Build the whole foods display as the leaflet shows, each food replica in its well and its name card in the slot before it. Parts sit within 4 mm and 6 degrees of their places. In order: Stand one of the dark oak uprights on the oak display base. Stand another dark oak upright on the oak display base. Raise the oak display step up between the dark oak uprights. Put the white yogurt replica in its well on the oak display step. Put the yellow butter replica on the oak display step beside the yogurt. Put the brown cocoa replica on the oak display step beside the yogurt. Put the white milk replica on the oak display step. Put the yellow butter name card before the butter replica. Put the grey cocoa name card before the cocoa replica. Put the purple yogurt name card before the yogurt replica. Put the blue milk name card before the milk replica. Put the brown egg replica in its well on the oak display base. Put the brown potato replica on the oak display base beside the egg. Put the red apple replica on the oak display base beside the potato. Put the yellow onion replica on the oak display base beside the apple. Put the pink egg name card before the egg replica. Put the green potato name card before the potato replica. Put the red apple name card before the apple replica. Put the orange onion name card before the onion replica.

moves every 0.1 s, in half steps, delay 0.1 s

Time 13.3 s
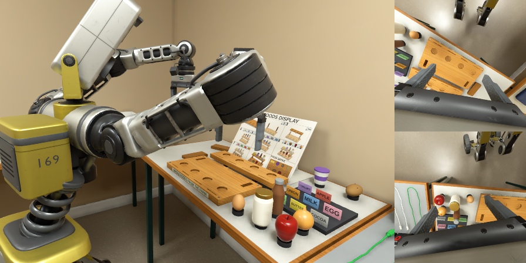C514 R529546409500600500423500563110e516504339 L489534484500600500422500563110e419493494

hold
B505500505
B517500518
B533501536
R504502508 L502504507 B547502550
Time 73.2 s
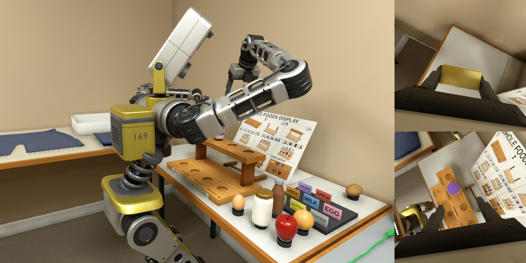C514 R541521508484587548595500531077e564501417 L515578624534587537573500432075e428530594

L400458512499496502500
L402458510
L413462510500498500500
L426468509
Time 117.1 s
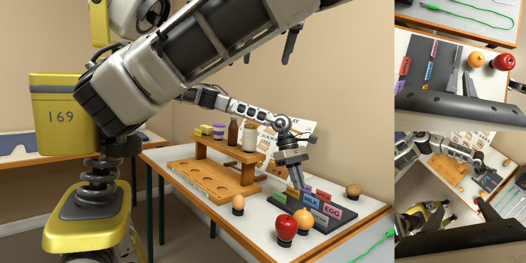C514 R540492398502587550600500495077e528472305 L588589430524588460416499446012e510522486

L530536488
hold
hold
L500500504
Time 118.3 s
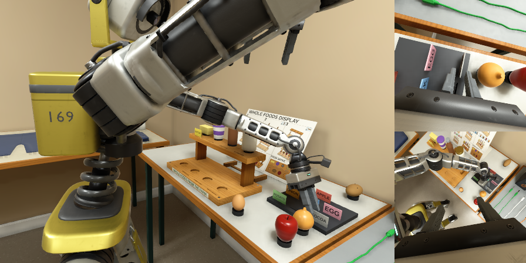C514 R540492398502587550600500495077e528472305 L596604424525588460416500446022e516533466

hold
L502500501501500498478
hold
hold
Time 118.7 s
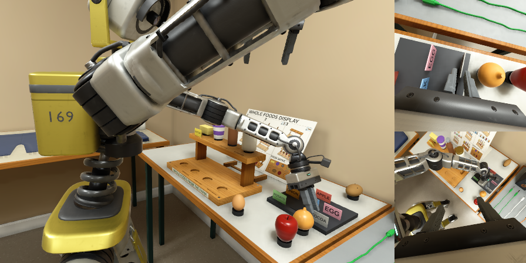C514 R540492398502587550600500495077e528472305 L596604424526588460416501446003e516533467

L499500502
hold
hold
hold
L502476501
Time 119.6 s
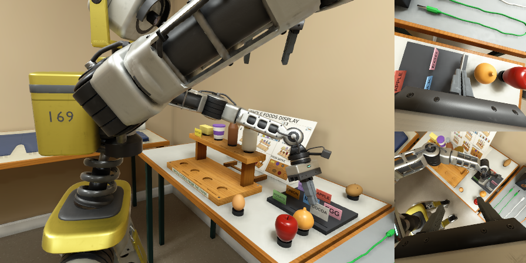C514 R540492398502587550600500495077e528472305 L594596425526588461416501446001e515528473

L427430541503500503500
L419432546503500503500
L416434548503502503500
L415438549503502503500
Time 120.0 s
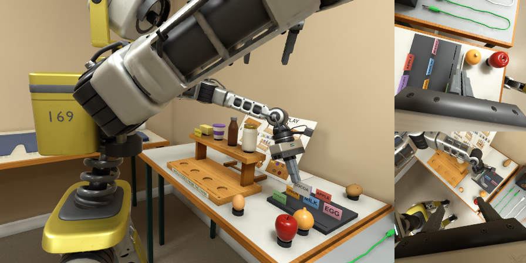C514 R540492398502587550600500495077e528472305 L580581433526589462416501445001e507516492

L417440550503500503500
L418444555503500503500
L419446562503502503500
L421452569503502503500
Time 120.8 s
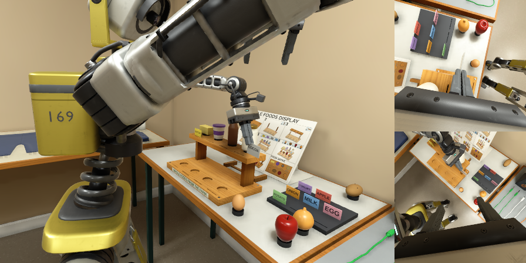C514 R540492398502587550600500495077e528472305 L546559460523591467416501445001e473505517

L445488601503502503500
L450496605503500503500
L452504606503500503500
L455510603503500503500
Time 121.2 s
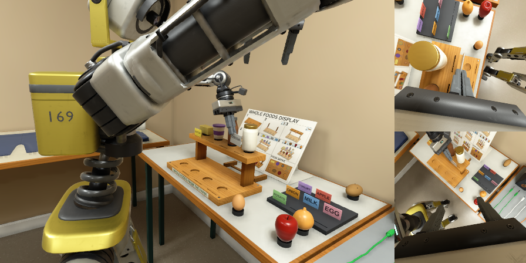C514 R540492398502587550600500495077e528472305 L534556481522592468416501446001e454506521

L457516597503500503500
L468528575
L478538552
L490528526
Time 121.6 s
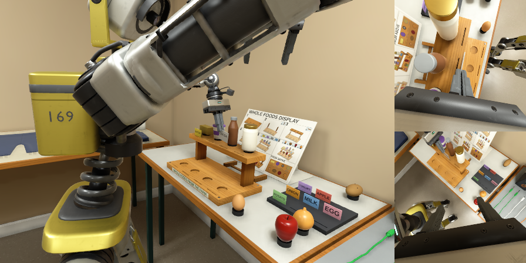C514 R540492398502587550600500495077e528472305 L525559500520593470416500446001e442508521

L497510507
hold
hold
hold
L503506503
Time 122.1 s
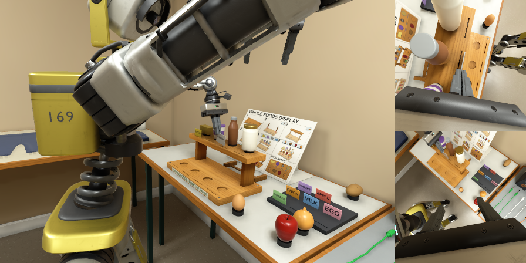C514 R540492398502587550600500495077e528472305 L524563504520593470416500446001e441508521

L504512506
L503512503500502500500
L503508499
L504504495
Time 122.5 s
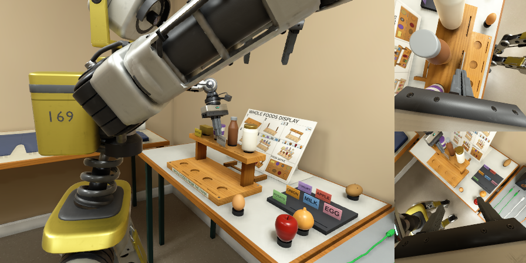C514 R540492398502587550600500495077e528472305 L525565504520593470416500446001e442508521

L505504493
L508504490
L508504490
L508504490
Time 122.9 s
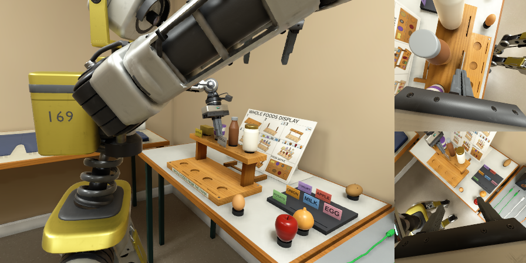C514 R540492398502587550600500495077e528472305 L526565503520593469415500447001e443508521

L505502493
L504502495
L501502498
hold
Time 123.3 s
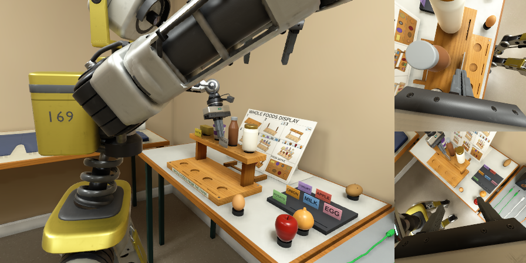C514 R540492398502587550600500495077e528472305 L527566502519593470415500447001e444509521

hold
hold
L501502496
L504506495
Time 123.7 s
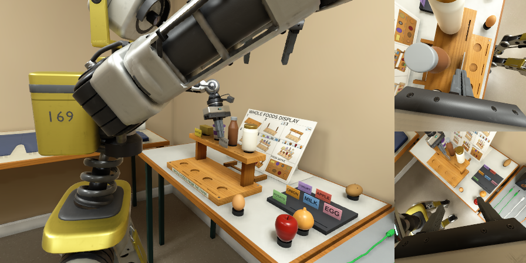C514 R540492398502587550600500495077e528472305 L527566502520593470416500447001e444509521

L503510499493500495500
L499512504486498491500
L495510507485498490500
L498508506488500493500
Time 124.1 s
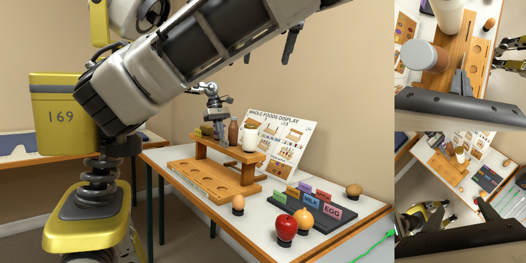C514 R540492398502587550600500495077e528472305 L527567501523591465416500446001e443509521

L499506504
hold
hold
L499502502502500501511
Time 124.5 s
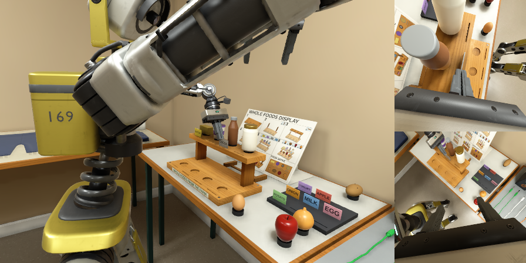C514 R540492398502587550600500495077e528472305 L527568502526588460416500446001e441509521

hold
L500502500
hold
hold
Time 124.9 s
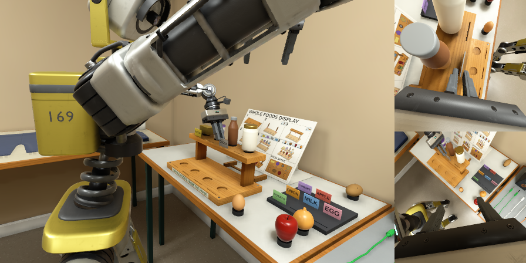C514 R540492398502587550600500495077e528472305 L527569502525588461416500446012e441509521

hold
L495482507
L491466514
L489458519
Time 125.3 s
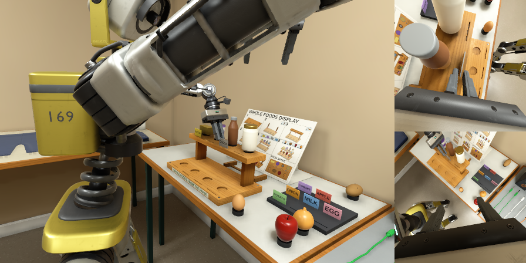C514 R540492398502587550600500495077e528472305 L526568503525588461416500446012e441509521

L487458517
L481456506
L472454494
L467456481
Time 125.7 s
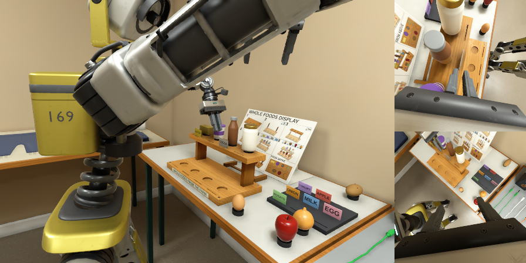C514 R540492399502587550600500495077e528472305 L523558505525588461416500446012e437508521

L467464475
L479478482
hold
hold
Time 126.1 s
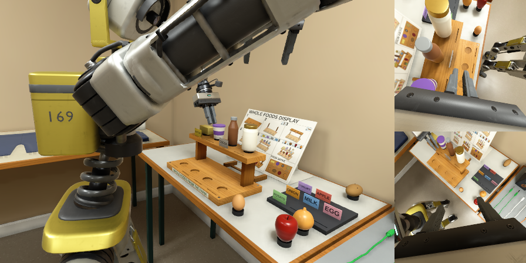C514 R540492398502587550600500495077e528472305 L517551501526589461416501446012e431508519

hold
B500500501
B502500507
B507500519
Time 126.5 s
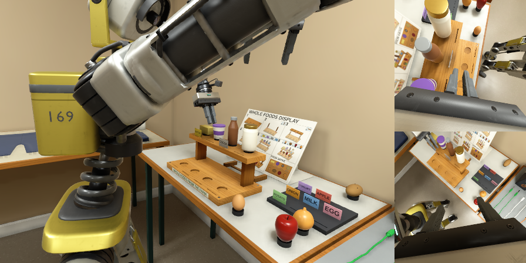C514 R540492399502587550600500495077e528472305 L517551501525588461416500446012e431508519

B513500533
L499502502 B518501546
R501502503 B522501557
R499500504 B526502566
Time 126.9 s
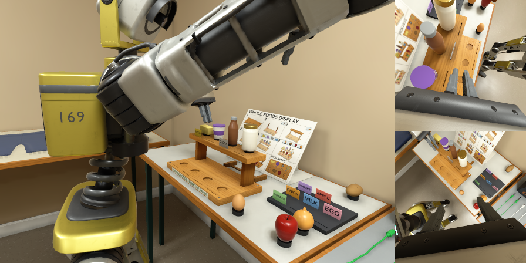C514 R543492407498587550600500504077e540472313 L511551508529589463421500439012e424508519

B528502572
B529502576
L499500502 B529502577
B528502575
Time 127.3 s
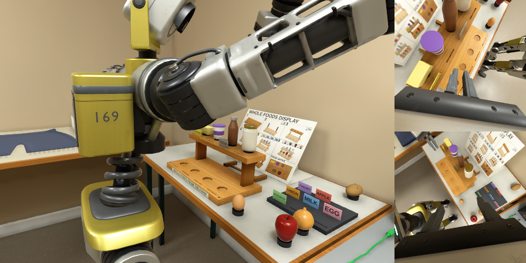C514 R548492431488587548597500524077e565472338 L496551522536588470435500424012e409508514

B527502569
R500500500 B524501562
L501500498 B520501553
B516501542
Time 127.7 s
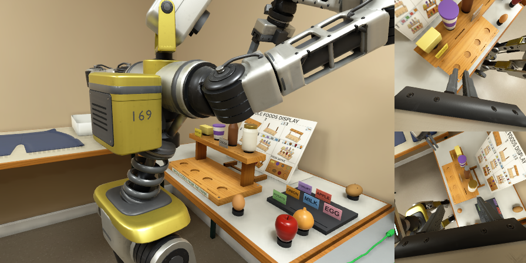C514 R548492454478587545590500544077e584472367 L479551533541588478452500412012e395508507

B511500529
R501500498 B506500515
L503498499 B504500510
L503498499 B508500519
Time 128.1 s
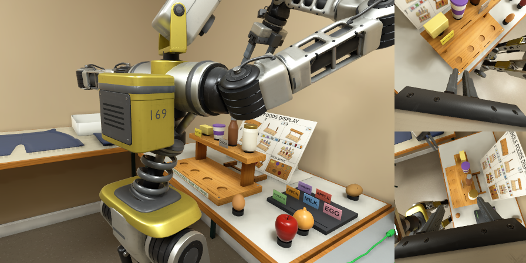C514 R547492465474587542585500552077e590472381 L470551537543588482461500408012e389508503

B513500532
L499502504 B515501536
B511501525
L499500497
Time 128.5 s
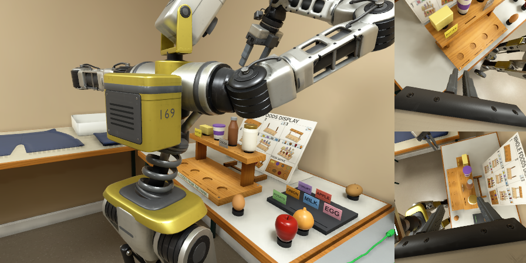C514 R545492473471587540581500559077e595472393 L464551540544588485468500405012e385508500

L501498496
hold
hold
hold
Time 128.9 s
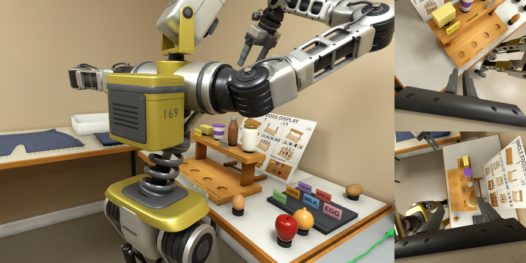C514 R545492475470587540580500560077e596472396 L462551540544588486469500405012e384508499

hold
hold
R522532498498500499460
R544564495498500499460
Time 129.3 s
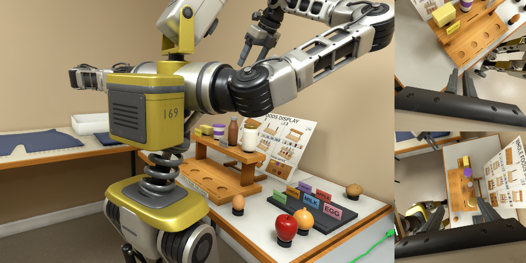C514 R545493475470587540580500560077e596472396 L462551540544588486469500405012e384508499

R560584493497502497460
R563588492495502496486
R561590491493502495500
R563592492493502495500e515540471
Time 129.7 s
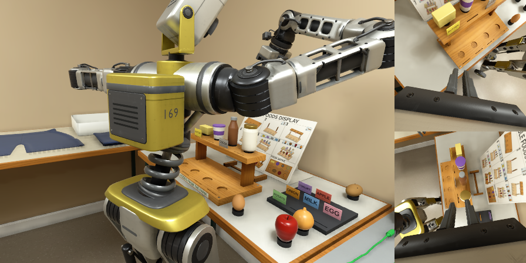C514 R557510474472588538581500559022e601481391 L462551540545588486469500405012e384508499

R565592492493502495500e512536473
R565590492493502495500
R564590490493502495500
R564590490494502493500
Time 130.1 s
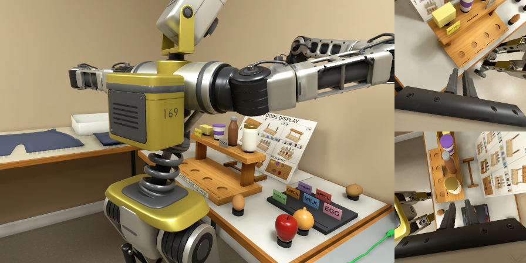C514 R571530472475591534582501558022e604490385 L462551540545588486469500405012e384508499

R565592492494502493500
R565592492493502495500
R565590492495502496500
R565590492493504495500e503524499
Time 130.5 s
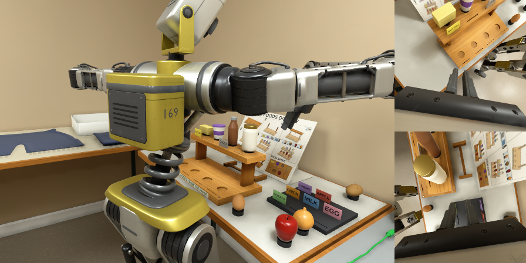C514 R585549470479593529582501557022e605498383 L462551540544588486469500405012e384508499

R563590492493504495500e502520501
R563590492493502495500
R563592492494502493500
R560592493494502493500
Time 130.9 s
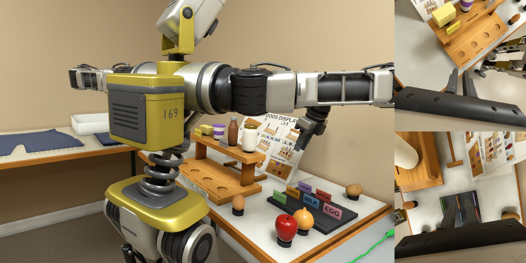C514 R598569468482595525583501555022e606504383 L462551540544588486470500405012e384508499

R555594495495502496500
R551594496497502497500
R539590500
R525576501499500497500
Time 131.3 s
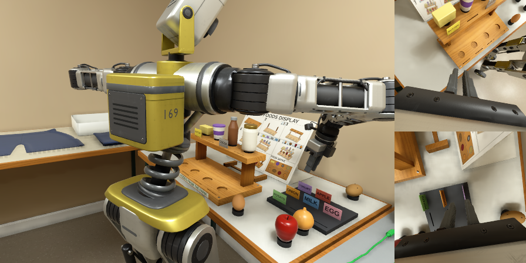C514 R610589467485596522584500554022e606511387 L462551540544588486470500405012e384508499

R512544502
R504514501
R500500500
hold
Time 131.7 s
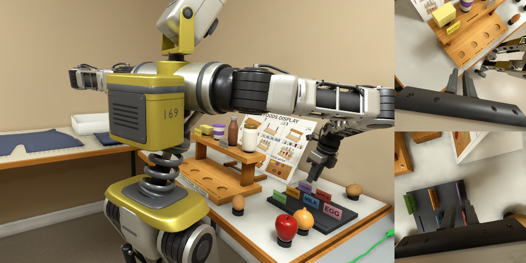C514 R612597468486597522584500555022e605516391 L462551540544588486469500405012e384508499

R500502500
R497518503500502500500
R495536507
R495544509
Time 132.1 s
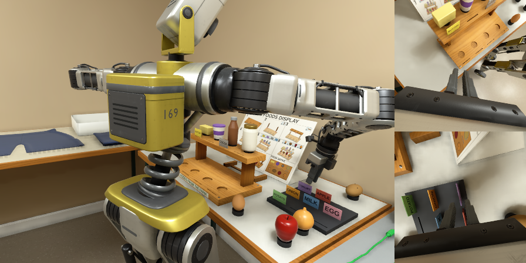C514 R612599468486597522584500554022e605517391 L462551540544588486469500405012e384508499

R495540509e496514522
R496524505
hold
hold
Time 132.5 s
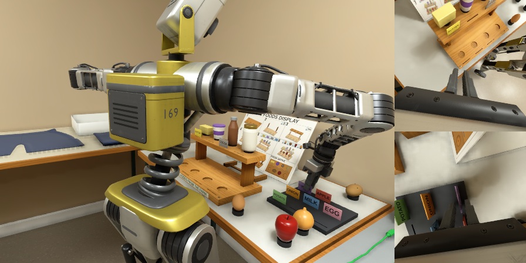C514 R611606469486597522584500554022e605520395 L462551540544588486469500405012e384508499

hold
R500500500500500500478
hold
hold
hold
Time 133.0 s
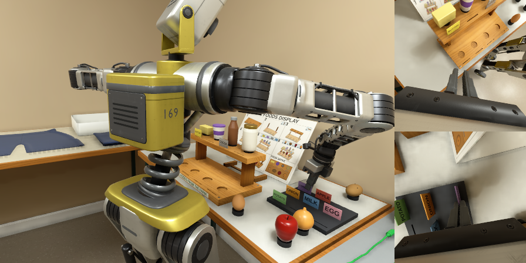C514 R611606469486597522584500554001e605520395 L462551540544588486469500405012e384508499

hold
hold
R500474500
R500448500
R492428504
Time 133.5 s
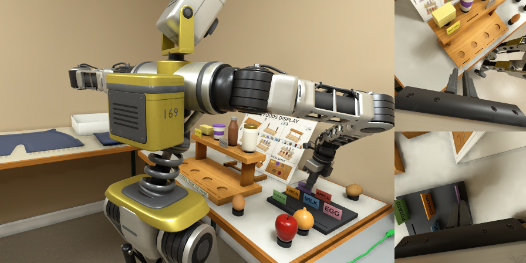C514 R611605469486597522584500554001e605519394 L462551540544588486469500405012e384508499

R485418507
R475406514
R468398516498500499500
R464394516
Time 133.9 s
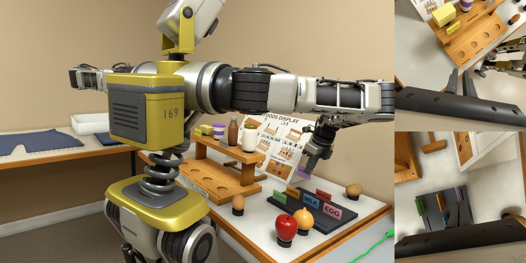C514 R608587471486597522584499554001e606512391 L462551540544588486469500405012e384508499

R463394518498500499500e498448506
R461396519496500499500e496452516
R461396519e494454515
R461396519
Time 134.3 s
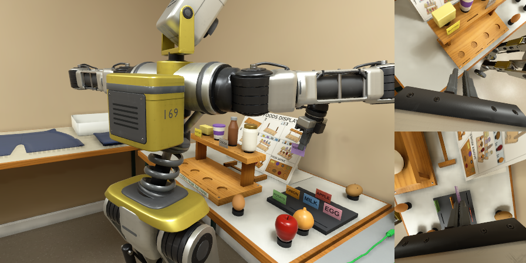C514 R600565475488597521584499554001e605502392 L462551540544588486469500405012e384508499

R459398519498500499500
R453400523496500499500
R445404526
R435414531498500499500
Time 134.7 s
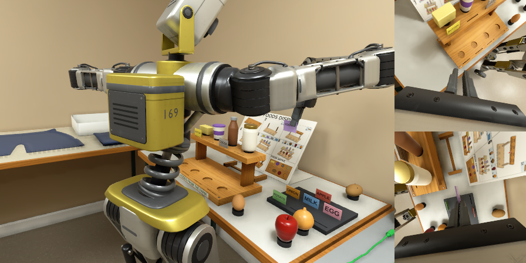C514 R591543479489597519584499554001e603492396 L462551540544588486469500405012e384508499

R427424535498500499500
R419436540e467452558
R411450544498500499500
R405464548498500499500
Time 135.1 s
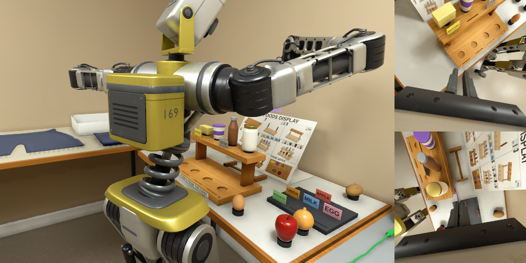C514 R576526486489598518584500554001e598483407 L462551540544589486469500405012e384508499

R401476548498500499500
R400488550498500499500
R398496549498500499500
R398502549498500499500
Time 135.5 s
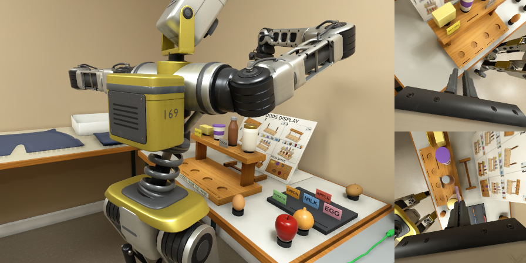C514 R555521496490598516585500553001e589477422 L462551540544589486469500405012e384508499

R398508549498500499500
R401520548498500499500e431494566
R406534546498500499500
R419554540
